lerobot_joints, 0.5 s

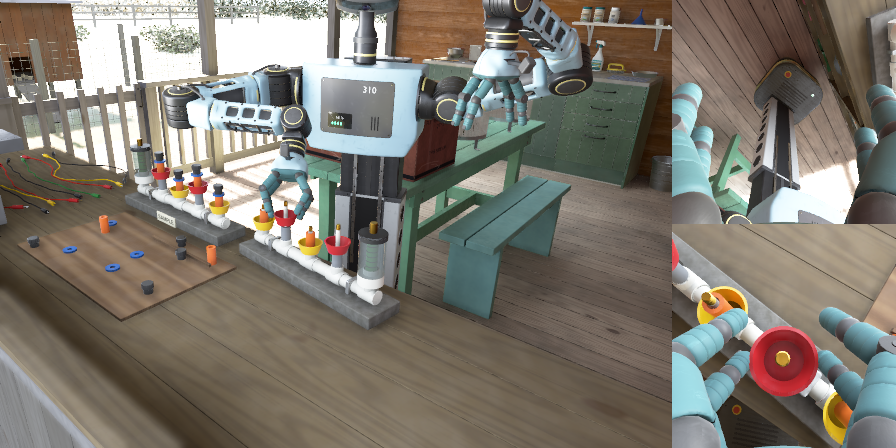R joints 82 44 -93 139 -141 86 -3, 427 -72 1026, 64 12 -76, 19 -98 0, 49, tips 18 -33 131, 19 32 131, -19 33 131, -19 -33 131. L joints 161 72 -125 110 -59 115 -11, 349 340 1254, 0 0 -100, 64 -77 0, 112, tips 19 66 131, 19 -66 131, -19 -66 131, -19 66 131. Torso joints 751. Base. Camera 1413 355 1465, -88 -27 -40, -31 95 3
{"right_j1.pos": 81.8, "right_j2.pos": 43.7, "right_j3.pos": -93.2, "right_j4.pos": 139.1, "right_j5.pos": -141.4, "right_j6.pos": 85.6, "right_j7.pos": -3.4, "right_grip.pos": 44, "right_thumb_x.pos": 18.4, "right_thumb_y.pos": -32.8, "right_thumb_z.pos": 130.8, "right_index_x.pos": 18.6, "right_index_y.pos": 32.5, "right_index_z.pos": 130.8, "right_middle_x.pos": -18.6, "right_middle_y.pos": 32.6, "right_middle_z.pos": 131.0, "right_ring_x.pos": -18.6, "right_ring_y.pos": -33.2, "right_ring_z.pos": 131.1, "left_j1.pos": 161.1, "left_j2.pos": 71.9, "left_j3.pos": -124.7, "left_j4.pos": 110.3, "left_j5.pos": -59.1, "left_j6.pos": 114.6, "left_j7.pos": -11.4, "left_grip.pos": 100, "left_thumb_x.pos": 18.6, "left_thumb_y.pos": 66.1, "left_thumb_z.pos": 131.0, "left_index_x.pos": 18.6, "left_index_y.pos": -66.1, "left_index_z.pos": 131.1, "left_middle_x.pos": -18.6, "left_middle_y.pos": -66.1, "left_middle_z.pos": 131.1, "left_ring_x.pos": -18.6, "left_ring_y.pos": 66.1, "left_ring_z.pos": 131.0, "t1.pos": 750.5, "forward.pos": 0.0, "left.pos": 0.0, "turn_left.pos": 0.0}

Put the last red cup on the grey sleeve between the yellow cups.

{"right_j1.pos": 80.9, "right_j2.pos": 43.6, "right_j3.pos": -94.2, "right_j4.pos": 138.7, "right_j5.pos": -143.1, "right_j6.pos": 84.9, "right_j7.pos": -3.2, "right_grip.pos": 44, "right_thumb_x.pos": 18.4, "right_thumb_y.pos": -32.9, "right_thumb_z.pos": 130.8, "right_index_x.pos": 18.6, "right_index_y.pos": 32.8, "right_index_z.pos": 130.9, "right_middle_x.pos": -18.6, "right_middle_y.pos": 28.6, "right_middle_z.pos": 130.3, "right_ring_x.pos": -18.6, "right_ring_y.pos": -28.1, "right_ring_z.pos": 131.1, "left_j1.pos": 161.1, "left_j2.pos": 71.9, "left_j3.pos": -124.7, "left_j4.pos": 110.3, "left_j5.pos": -59.2, "left_j6.pos": 114.6, "left_j7.pos": -11.4, "left_grip.pos": 100, "left_thumb_x.pos": 18.6, "left_thumb_y.pos": 66.1, "left_thumb_z.pos": 131.0, "left_index_x.pos": 18.6, "left_index_y.pos": -66.1, "left_index_z.pos": 131.1, "left_middle_x.pos": -18.6, "left_middle_y.pos": -66.1, "left_middle_z.pos": 131.1, "left_ring_x.pos": -18.6, "left_ring_y.pos": 66.1, "left_ring_z.pos": 131.0, "t1.pos": 750.5, "forward.pos": 0.0, "left.pos": 0.0, "turn_left.pos": 0.0}
